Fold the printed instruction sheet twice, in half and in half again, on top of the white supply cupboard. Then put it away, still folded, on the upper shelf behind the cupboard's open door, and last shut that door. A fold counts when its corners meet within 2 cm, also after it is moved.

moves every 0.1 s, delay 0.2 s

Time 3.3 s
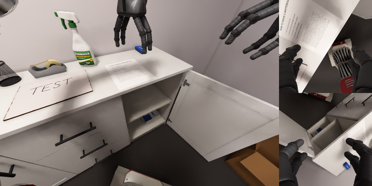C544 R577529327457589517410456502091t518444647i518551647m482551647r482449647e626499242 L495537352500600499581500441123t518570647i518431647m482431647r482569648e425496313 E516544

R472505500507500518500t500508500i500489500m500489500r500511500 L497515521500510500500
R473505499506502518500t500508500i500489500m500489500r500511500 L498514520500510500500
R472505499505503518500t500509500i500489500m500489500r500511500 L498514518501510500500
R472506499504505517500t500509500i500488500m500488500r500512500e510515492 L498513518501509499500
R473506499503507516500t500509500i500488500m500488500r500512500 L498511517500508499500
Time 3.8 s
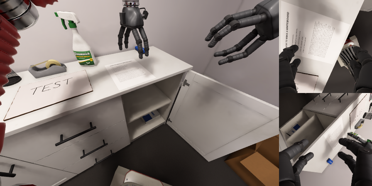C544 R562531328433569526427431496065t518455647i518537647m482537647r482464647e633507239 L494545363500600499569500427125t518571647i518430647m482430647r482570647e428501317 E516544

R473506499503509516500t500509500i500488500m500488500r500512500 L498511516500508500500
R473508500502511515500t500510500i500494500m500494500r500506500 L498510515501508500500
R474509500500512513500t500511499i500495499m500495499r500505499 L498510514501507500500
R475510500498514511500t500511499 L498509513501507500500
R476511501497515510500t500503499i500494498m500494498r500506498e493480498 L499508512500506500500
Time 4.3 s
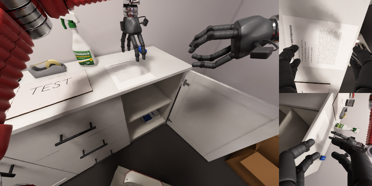C544 R547535329422546541450413503036t518470647i518522647m482522647r482478647e637514236 L493552373500600500556500417125t518571647i518430647m482430647r482570647e430506320 E516544

R475513500496516507500t500511496i500481493m500481493r500519493 L499506510500505500500
R476514499494516504500t500502501i500500501m500500501r500500501 L498504507501504500500
R477515498493516502500t500502501r500495502
R480516498492516500500t500502500i500500501m500500501r500500501
R485514498492514498500t500501500i500504501m500504501r500496501e444445505 L499498499500500500500
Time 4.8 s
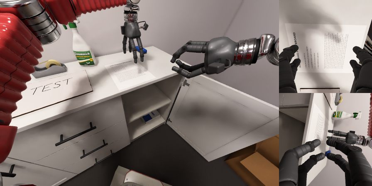C544 R532544329432541561467409525018t518480646i518515646m482515646r482485646e624492236 L492556379500600500548500412125t518571647i518430647m482430647r482570647e433510322 E516544

R489512498492511496500e453463505
R490512498493510496500t500499501r500495501e460474505
R490510497494508496500e472485505
R492507497495505496500e482492505
R493505497495504497500e488495505
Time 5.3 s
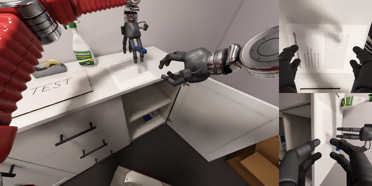C544 R527552329447552567470415542021t518481646i518518647m482518647r482482646e604474238 L492556379500600500548500412125t518571647i518430647m482430647r482570647e434510322 E516544

R493506497495505497500e488496506
R493507496495505496500e488496506
R493508495494505495500e486496507 L500499499
R493508495493505495500e485496507
R492509495493505495500e483496507
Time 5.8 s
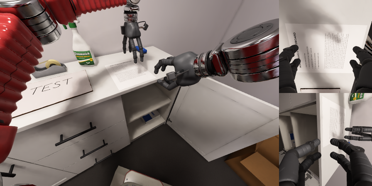C544 R523557327459563566468422554021t518481646i518519647m482519647r482481646e594470242 L492556379500600500548500412125t518571647i518430647m482430647r482570647e434510322 E516544

R494507496494504495500e485497506
R497503497e492498503
hold
hold
hold
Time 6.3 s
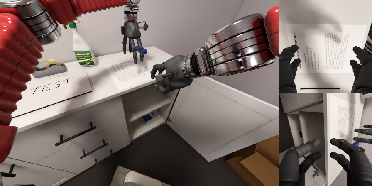C544 R521560326466571562466429562021t518481646i518519647m482519647r482481646e588469244 L492556379500600500548500412125t518571647i518430647m482430647r482570647e434510322 E516544

hold
hold
R499497498 L500497499
L500496499
L500497498
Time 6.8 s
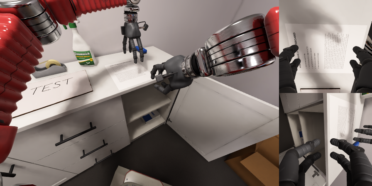C544 R521560326466571562466429562021t518481646i518519647m482519647r482481646e588469244 L492556379500600500548500412125t518571647i518430647m482430647r482570647e434510322 E516544

hold
R500498500
L499500499
R500498499 L500515499
L501533499
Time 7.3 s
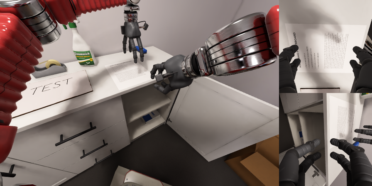C544 R521560326466571562466429562021t518481646i518519647m482519647r482481646e588468243 L492556378500600500548500412125t518571647i518430647m482430647r482570647e433510322 E516544

L501539500
L500533499e495512504
L500524498e496508502
L500517499e497506501
L500509500
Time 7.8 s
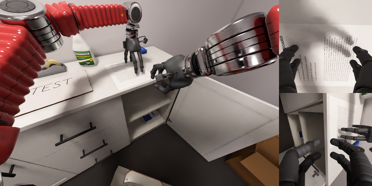C544 R521560326466571562466429562021t518481646i518519647m482519647r482481646e588468243 L492573378500600500548500412125t518571647i518430647m482430647r482570647e431516324 E516544

L500502499
hold
hold
L502502495500492500500
L504502490500484500500
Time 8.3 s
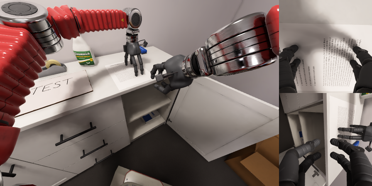C544 R521560326466571562466429562021t518481646i518519647m482519647r482481646e588468244 L493576378500600500548500412125t518571647i518429646m482429646r482570647e430517325 E516544

L505502487500482500500
L505502487500481500500
L505502488500481500500r500501500
L505502488500481500500
L505502488500480500500
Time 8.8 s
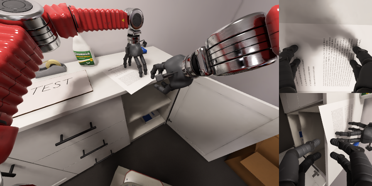C544 R521560326466571562466429562021t518481646i518519647m482519647r482481646e588468244 L495576373500600500571500430125t518570647i518429646m482429646r482570647e429516324 E516544

L505502488500480500500
L505502487499481501500i500501501m500501501
L505502487499481500500
L505502488500481500500r500502500e499493497
L505502488500480500500
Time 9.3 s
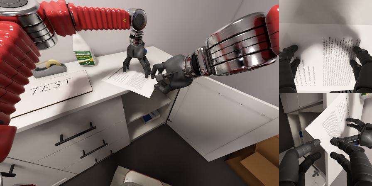C544 R521560326466571562466429562021t518481646i518519647m482519647r482481646e588468243 L498576367500600500592500462126t518570647i518428646m482428646r482570647e428513323 E516544

L506502487500480500500
L505502487499481500500
L505502488499481500500i500502500
L506502487500480500500m500502500
L506502488500481500500r500501499
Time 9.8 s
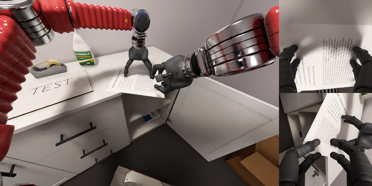C544 R521560326466571562466429562021t518481646i518519647m482519647r482481646e588469244 L501576361500600500600500497126t518571647i518429647m482429647r482571647e429510322 E516544

L505502488500481500500
L505502488500481500500i500502501m500502501e502493497
L505502487500481500500e504492497
L506502487500480500500
L505502488500482500500
